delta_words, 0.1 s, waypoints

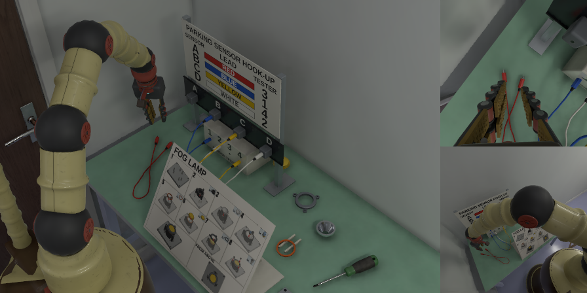R -269 1353 1570, 5 98 19, 99 -2 -16, 26. Camera 1496, -3 69 72, 100 4 0

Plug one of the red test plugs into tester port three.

R left 22 down 70 away 15 tipnear 4 ccw 4 tipleft 1
